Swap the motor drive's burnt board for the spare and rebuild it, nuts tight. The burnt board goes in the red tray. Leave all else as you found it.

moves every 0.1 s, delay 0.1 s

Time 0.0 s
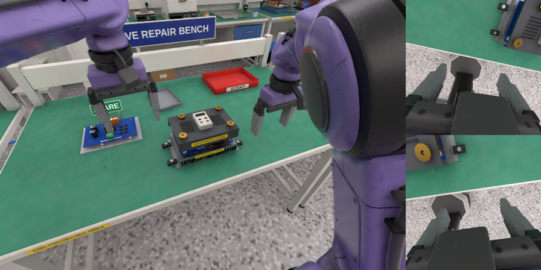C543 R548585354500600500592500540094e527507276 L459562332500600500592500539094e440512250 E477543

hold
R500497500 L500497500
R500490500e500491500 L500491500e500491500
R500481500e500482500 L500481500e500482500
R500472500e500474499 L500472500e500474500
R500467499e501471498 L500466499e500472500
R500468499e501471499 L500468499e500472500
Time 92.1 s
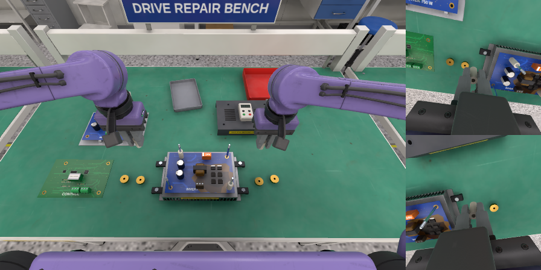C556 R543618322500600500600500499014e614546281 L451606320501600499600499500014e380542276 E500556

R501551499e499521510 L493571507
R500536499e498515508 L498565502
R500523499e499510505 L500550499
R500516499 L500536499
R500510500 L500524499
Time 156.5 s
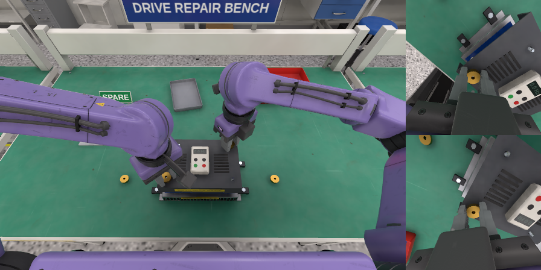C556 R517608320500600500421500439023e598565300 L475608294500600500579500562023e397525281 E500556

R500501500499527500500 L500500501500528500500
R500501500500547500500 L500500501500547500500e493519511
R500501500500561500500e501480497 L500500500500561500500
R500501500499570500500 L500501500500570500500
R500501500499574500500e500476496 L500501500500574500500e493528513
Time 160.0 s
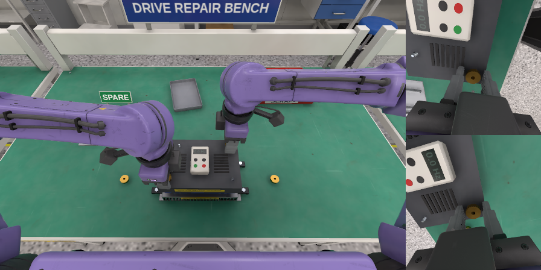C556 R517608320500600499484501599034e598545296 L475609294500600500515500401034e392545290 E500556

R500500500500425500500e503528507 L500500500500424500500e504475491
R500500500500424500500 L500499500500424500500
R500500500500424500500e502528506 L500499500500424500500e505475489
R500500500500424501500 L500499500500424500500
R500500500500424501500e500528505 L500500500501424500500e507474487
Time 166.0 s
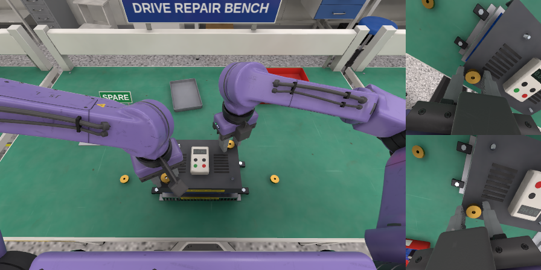C556 R517609319500600499415499448034e598565300 L475609294500600500585500553034e397525282 E500556

R500500500500539500500e501487498 L500500500500539500500e493518509
R500500501500559499500 L500500500500559500500
R500500500500570499500e500476497 L500500501500570500500e490528514
R500500500500574499500 L500500501500575500500
R500500500500576500500e500475495 L500500501500576500500e492530513
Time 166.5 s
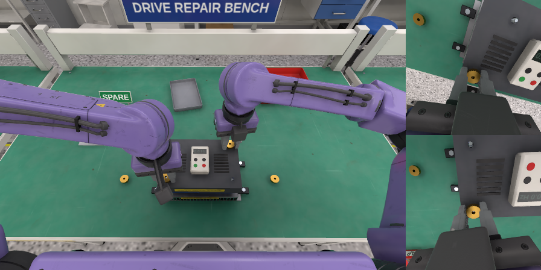C556 R517608320500600500400500506024e599557299 L475608294500600500600500493023e394534286 E500556

R500500500500576500500 L500500501500576500500
R500500500500576500500e498475495 L500500501500576500500e495529511
R500500500500576500500 L500500501500576500500
R500500500500576500500e496474494 L500500500500576500500e496529510
R500500500499576500500 L500500500499576500500
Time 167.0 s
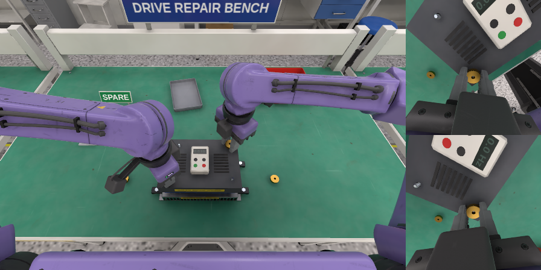C556 R517609319500600500457500590023e598546296 L475609294500600500543500410023e391545290 E500556

R500500501499576499500e493474493 L501500500499576500500e498529509
R500500501499576499500 L501500500499576500500
R500500501499576499500e491474492 L501500500499576500500e500528508
R500500501500576500500 L501500500499576500500
R500500501500576500500e489472490 L500500500499576500500e501528507
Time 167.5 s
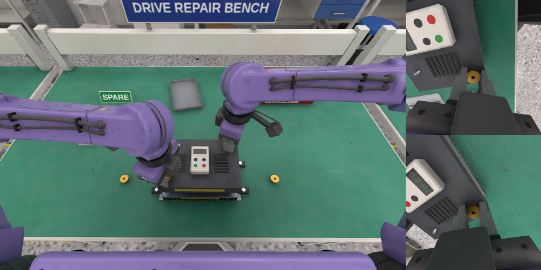C556 R517608319500600499558500582023e595535293 L475608294500600500442500419023e391556294 E500556

R500500501500576499500e487471489 L500500500499576500500
R500500501500576499500 L500500500499576500500
R500500501500575499500e484472487 L500500500499574500500e503528505
R500500501500566499500 L500500500499565500500
R500500501500551499500 L500500500500551500500
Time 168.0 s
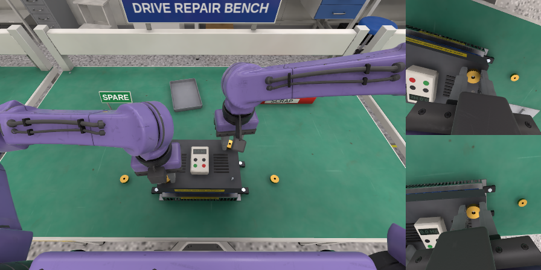C556 R517609319499600499599500490023e589524288 L475609295500600500401500510023e392567296 E500556

R500500501500521499500 L500500500500522500500
R500500501500491499511e503504503 L500500500500491500511e499498500
R500500501500461500500 L500500500500461500500
R500500501500441500500e515525513 L500500500500441500500e496480496
R500500500500430500500 L500500500500430500500
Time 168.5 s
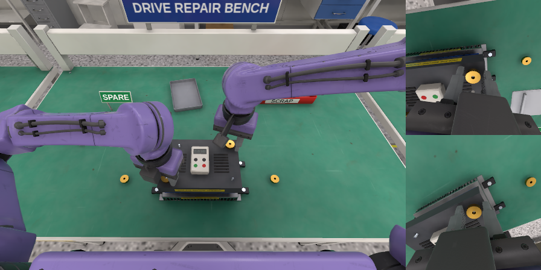C556 R517609319500600499599500484034e590525289 L475609294500600500401500516034e392565295 E500556

R501500500501426500500e515530513 L500500499500426500500e497474495
R500500500501425500500 L500500500500425500500
R500500500500424500500e513531512 L500500500500424500500e498474494
R500500500500424500500 L500500500500424500500
R500500500500424501500e510530510 L500499500500424500500e500475493
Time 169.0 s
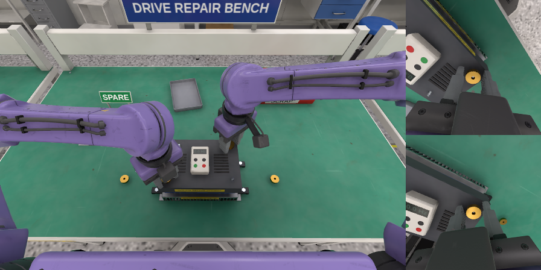C556 R517609319500600500572500569034e594535293 L475609294500600500428500431034e391556294 E500556

R501500500500424501500 L500499500500424500500
R501500500500424500500e507528508 L500499500500424500500e501475492
R500500500500424500500 L500500500500424500500
R500500500500424500500e504528507 L500500500500424500500e503475491
R500500500500424501500 L500500500500424500500
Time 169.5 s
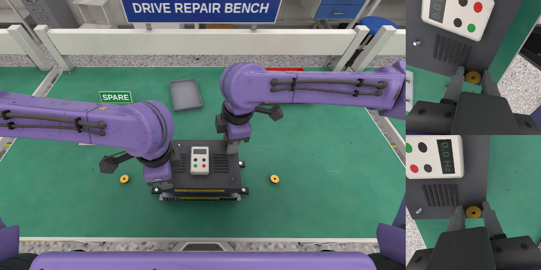C556 R517609319500600499464501593034e598548297 L475609294500600500536500407034e392543290 E500556

R500500500500424501500e503528506 L500500500500424500500e505474490
R500500500500424501500 L500499500500424500500e507475490
R500500500501424500500 L500500500500424500500
R500500500501425500500e500527505 L500500500500424500500e508472487
R500500500501426500500 L500500500500426500500e509472486
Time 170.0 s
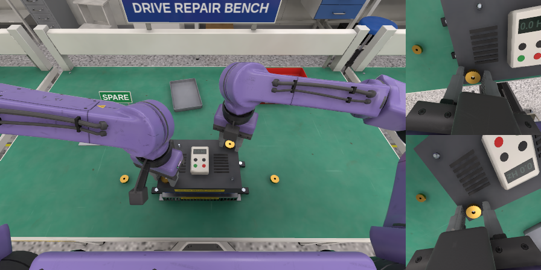C556 R517609320500600500401500513034e599559299 L475609294500600500599500486034e394532285 E500556

R500500500500435501500 L500499500500435500500
R500500500500447501500 L500499500500447500500e508480489
R500500500500466500500 L500499500501466500500
R500500500500482500500 L500500500500482500500
hold
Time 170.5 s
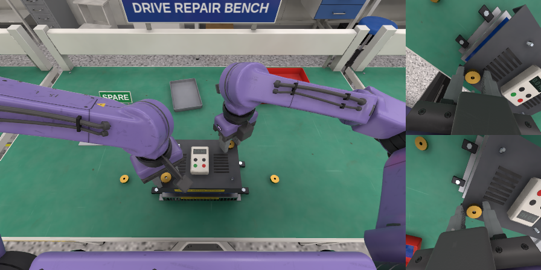C556 R517609320500600500419500441034e598566300 L475609294500600500581500559034e397525281 E500556

L500500500500498500500
hold
hold
hold
R500500499500513500500 L500500499500513500500
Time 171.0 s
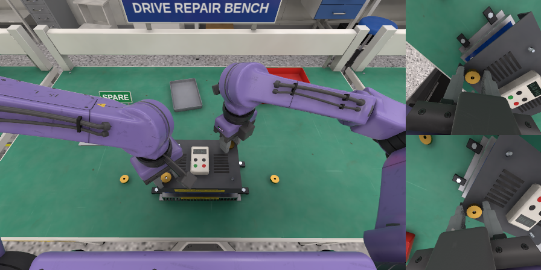C556 R517609320500600500422500438034e598566300 L475609294500600500579500562034e397525281 E500556

R499500500500528500480 L500500500500528500480e494513507
R500500500500547500500e501484498 L500500500500547500500
R500500500500561499500 L500500500500561500500
R500500500500570499500e501476497 L500500500500570500500e490528513
R500500500500574499500 L500500500500574500500
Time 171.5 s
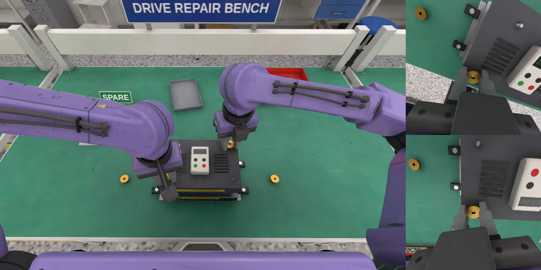C556 R517609320500600500400500496023e599559299 L475609294500600500600500504024e395532285 E500556

R500500500500576500500e499475495 L500500500500576500500e492530513
R500500500500576500500 L500500500500576500500
R500500500500576499500e497475495 L500500500499576500500e494529512
R500500500499576499500 L500500500499576500500
R500500500499576500500e495475494 L500500500499576500500e497528510
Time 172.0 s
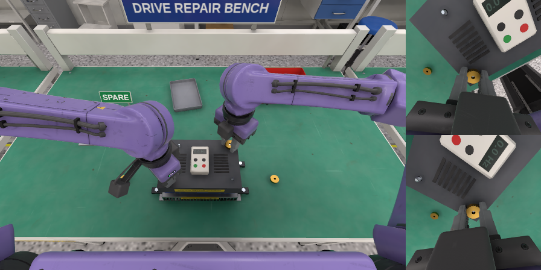C556 R517609319500600500447500585023e598549297 L475609294500600500552500415023e392543290 E500556

R500500500499576500500 L500500500499576500500
R500500500499576499500e493473493 L500500500499576500500e498528509
R500500501499576499500 L500500500499576500500
R500500501499576499500e491474492 L500500500499576500500e500528508
R500500501500576499500 L500500500499576500500
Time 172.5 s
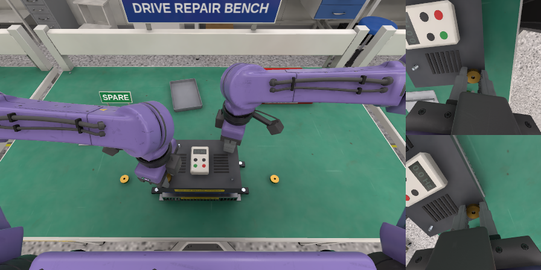C556 R517609319500600500549500587023e596538294 L475609294500600500451500413023e391554293 E500556

R500500501500576499500e489473490 L500500500499576500500e501529506
R500500501500576499500 L500500500499576500500
R500500501500577499500e486472488 L500500500499576500500e503529506
R500500501500575499500 L500500500500574500500
R500500501500566499500 L500500500500565500500
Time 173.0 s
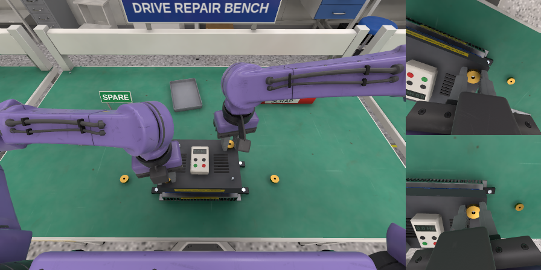C556 R517609319500600499600500500023e591526289 L475609294500600500400500500023e392565295 E500556

R500500501500551499500e487480490 L500501500500551500500e503520503
R500500501500521499500 L500500500500521500500
R500500501500491499511 L500500500500491500511
R500500501501461500500e510516509 L500500500500461500500e498486498
R500500501501441500500 L500500500500442500500
